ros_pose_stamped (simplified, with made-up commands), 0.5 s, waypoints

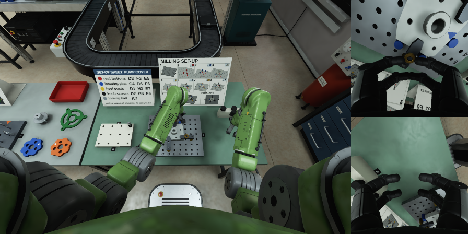R 426 -303 121, 0 0 -100, -87 50 0, 35, tips 18 -25 131, 18 26 131, -18 25 131, -18 -25 130. L 521 13 74, 15 8 -99, -51 86 0, 17, tips 18 16 131, 18 -17 131, -18 -6 130, -18 6 130. Base. Head 0 60. Camera 100 -1 809, 50 0 -87, 0 -100 0
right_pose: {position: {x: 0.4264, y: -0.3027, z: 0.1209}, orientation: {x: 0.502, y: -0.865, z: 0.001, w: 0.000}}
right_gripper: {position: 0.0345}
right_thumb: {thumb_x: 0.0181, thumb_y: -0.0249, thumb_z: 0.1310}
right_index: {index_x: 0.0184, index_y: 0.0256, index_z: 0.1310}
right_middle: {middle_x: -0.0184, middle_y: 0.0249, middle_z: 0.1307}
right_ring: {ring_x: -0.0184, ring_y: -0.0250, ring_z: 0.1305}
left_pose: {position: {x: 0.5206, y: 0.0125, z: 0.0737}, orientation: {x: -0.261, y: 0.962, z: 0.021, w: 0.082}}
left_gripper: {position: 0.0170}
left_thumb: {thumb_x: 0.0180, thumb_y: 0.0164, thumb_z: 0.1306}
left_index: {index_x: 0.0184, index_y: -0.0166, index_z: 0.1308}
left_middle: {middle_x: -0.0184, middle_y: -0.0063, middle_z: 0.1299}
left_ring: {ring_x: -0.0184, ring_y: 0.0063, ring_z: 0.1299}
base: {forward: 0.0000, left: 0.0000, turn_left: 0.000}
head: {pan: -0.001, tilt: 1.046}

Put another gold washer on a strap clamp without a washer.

right_pose: {position: {x: 0.4267, y: -0.3025, z: 0.1208}, orientation: {x: 0.502, y: -0.865, z: 0.001, w: 0.000}}
right_gripper: {position: 0.0344}
right_thumb: {thumb_x: 0.0181, thumb_y: -0.0253, thumb_z: 0.1310}
right_index: {index_x: 0.0184, index_y: 0.0259, index_z: 0.1310}
right_middle: {middle_x: -0.0184, middle_y: 0.0246, middle_z: 0.1306}
right_ring: {ring_x: -0.0184, ring_y: -0.0251, ring_z: 0.1304}
left_pose: {position: {x: 0.5179, y: 0.0146, z: 0.0676}, orientation: {x: -0.261, y: 0.962, z: 0.021, w: 0.082}}
left_gripper: {position: 0.0025}
left_thumb: {thumb_x: 0.0181, thumb_y: 0.0130, thumb_z: 0.1287}
left_index: {index_x: 0.0184, index_y: -0.0125, index_z: 0.1285}
left_middle: {middle_x: -0.0184, middle_y: -0.0038, middle_z: 0.1286}
left_ring: {ring_x: -0.0184, ring_y: 0.0039, ring_z: 0.1286}
base: {forward: 0.0001, left: 0.0000, turn_left: 0.000}
head: {pan: -0.001, tilt: 1.045}
